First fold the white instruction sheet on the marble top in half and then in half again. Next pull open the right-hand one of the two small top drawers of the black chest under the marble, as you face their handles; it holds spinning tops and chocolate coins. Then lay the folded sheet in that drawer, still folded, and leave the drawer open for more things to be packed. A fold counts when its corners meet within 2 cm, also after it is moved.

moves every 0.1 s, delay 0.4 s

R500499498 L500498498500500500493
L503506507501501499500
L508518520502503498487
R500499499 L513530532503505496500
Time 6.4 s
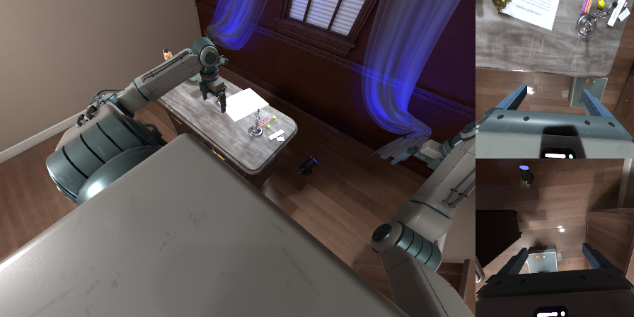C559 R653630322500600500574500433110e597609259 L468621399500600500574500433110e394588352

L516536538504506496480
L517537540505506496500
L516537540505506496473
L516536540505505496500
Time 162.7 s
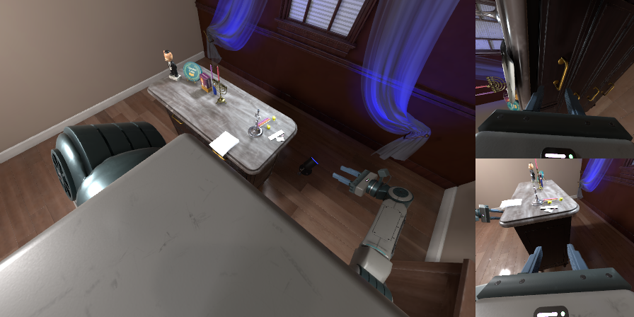C559 R611665341445543571579500561050e579634236 L459704376528544585476589462042e395627272

hold
hold
hold
hold
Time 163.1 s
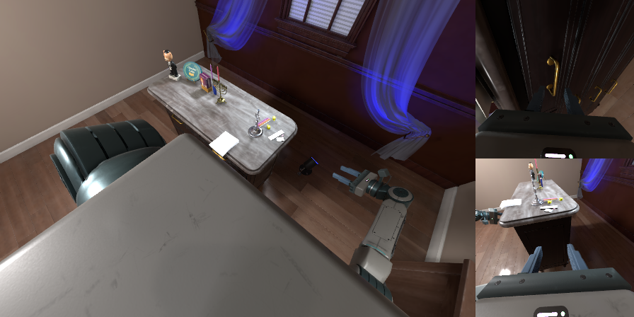C559 R611665340445543571579500561050e579634235 L460713382530546583467587464039e401632279

L500499499
hold
hold
L503503507
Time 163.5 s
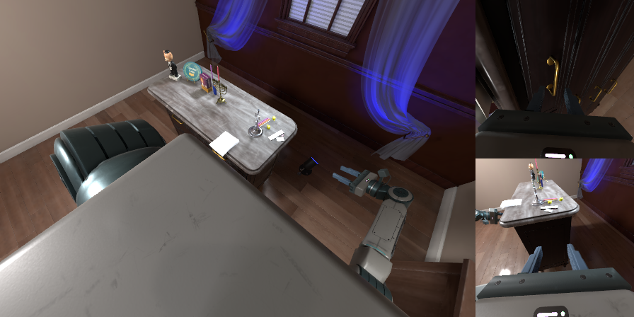C559 R611665341445543571579500561050e579634235 L460713383530547583466587464039e401632280

L506508515500499500497
L508512521
L509513523
L509513523
L509512523
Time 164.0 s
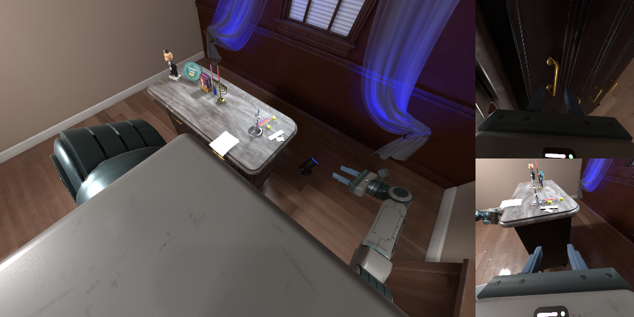C559 R611665341445543571579500561050e579634235 L460713383530547583466587464039e401632280

L508512522500500501497
L508511521
L505508515
L503504508
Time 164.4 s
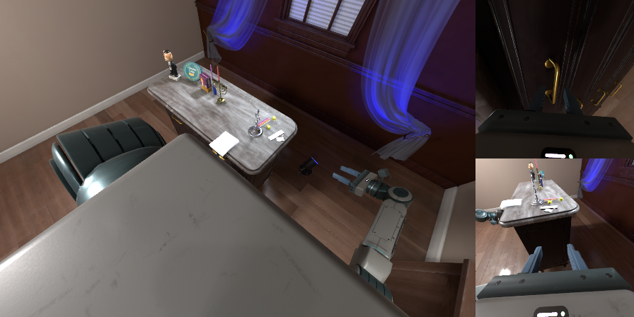C559 R611665341445543571579500561050e579634235 L463719392530547583467587463036e408636286

hold
L500499499500500500467
hold
hold
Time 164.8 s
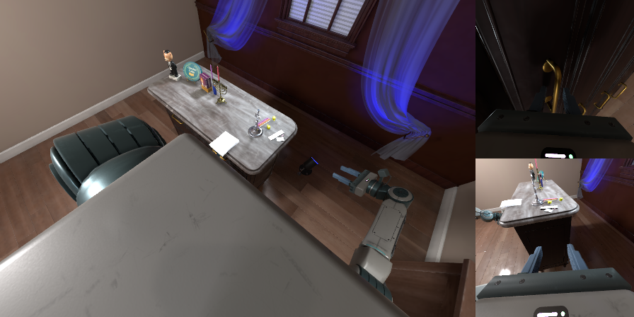C559 R611665340445543571579500561050e579634235 L465722398529547583466587463033e414638292

L500498499500500500500
hold
hold
hold
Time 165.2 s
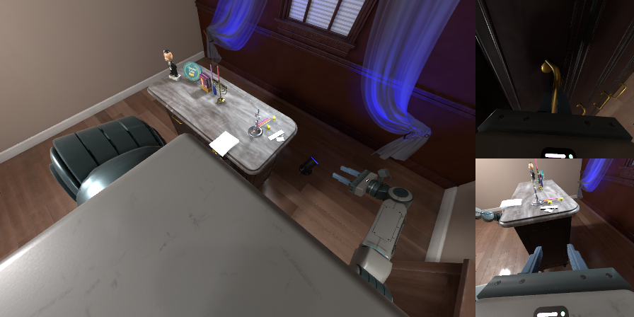C559 R611665340445543571579500561050e579634235 L466723399529547583466586463010e415638293

L495497494
L490497488
L483497481
L477497474499501501500
L473497470498501502500
R499497497 L471497468497500504500
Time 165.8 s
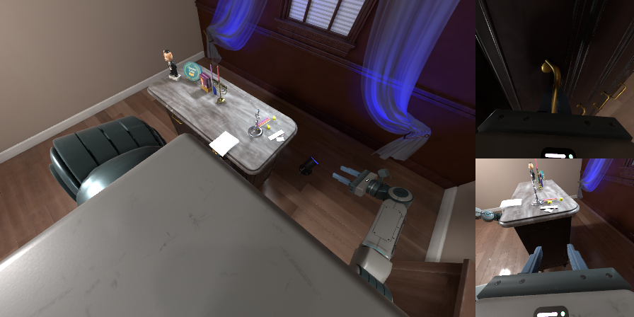C559 R611665340445543571579500561050e579634235 L466723399529547583466586463010e415638293

L470497468494500506500
L469497467492500509500
L469497467490500511500
L470497467489500512500
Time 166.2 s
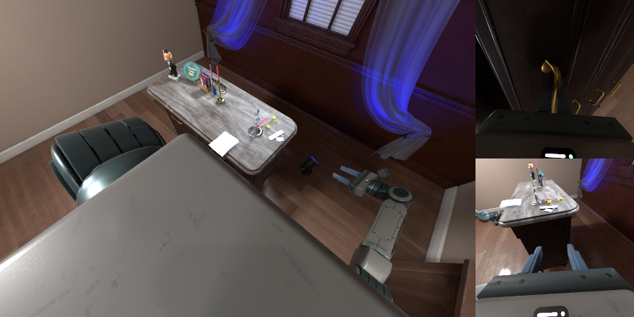C559 R610665340445543571579500561050e578634234 L461723393529548583466586462010e409636287

L469497467488500512500
L468497465487500514500
L465497462486501515500
L464497461485501515500
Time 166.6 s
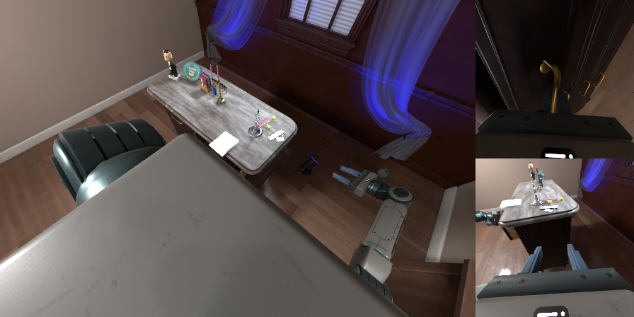C559 R611665340445543571579500561050e579634235 L451723382525558578459579454010e400631282

L464497460484501515500
L464497460484501516500
L464496460485501515500
L465496462486501515500
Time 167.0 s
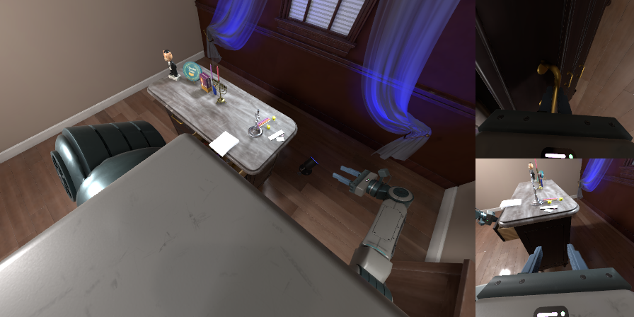C559 R611665340445543571579500561050e579634235 L442724372516572568449565443010e392625279

L468496465487500514500
L473496470489500512500
L478496476492501509500
hold
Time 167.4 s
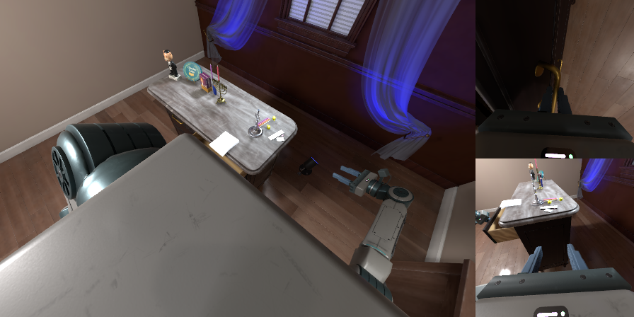C559 R611665340445543571579500561050e579634235 L432724361505583555441547434010e384619277

L489496488
hold
R500499498
hold
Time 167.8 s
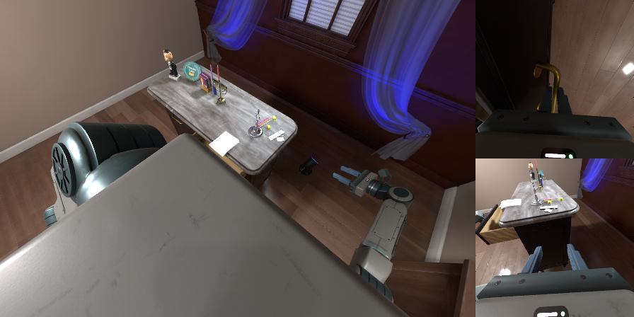C559 R611665340445543571579500561050e580634234 L423724351498589545436533431010e380614276

L494496494495497509514
hold
hold
hold
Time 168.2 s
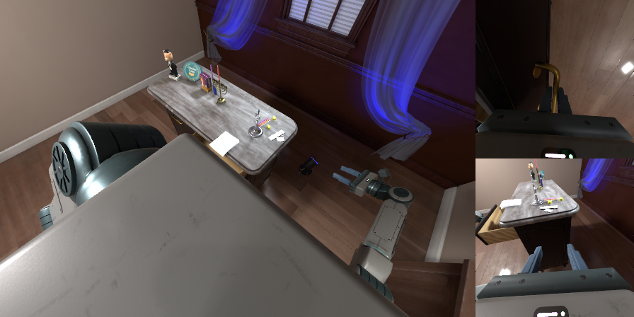C559 R611665340445543571579500561050e580634235 L422724350498590544435532431010e379613276

L499497498
L499489500494498507500
L500475500491497511500
L502462501488497514500
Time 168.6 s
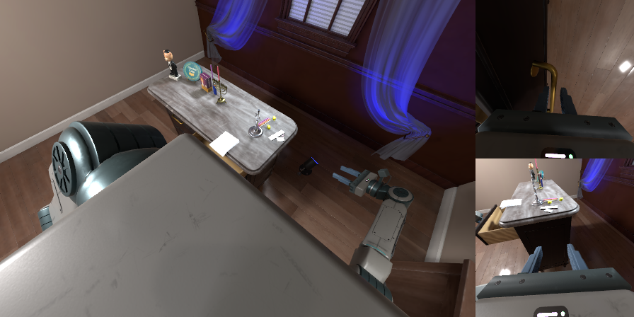C559 R611665340445543571579500561050e580634235 L421724349496590543435531431022e379613276

L505452503488497514500
L509449505491498510500
L514446509495499505508
L522451510499497498500
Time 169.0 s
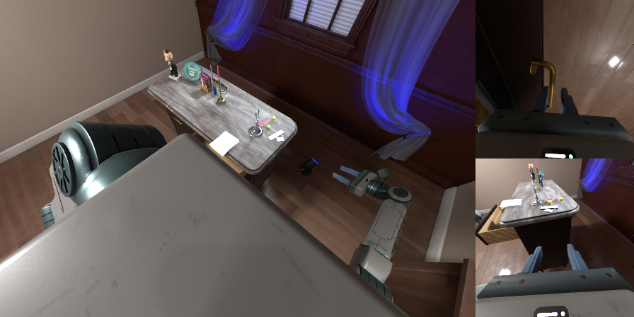C559 R611665341445543571579500561050e580634236 L420721349486592537434519427024e379613278

L528460509502494491517
L539466510506492484500
L540474507506490482526
L542478506506489480500
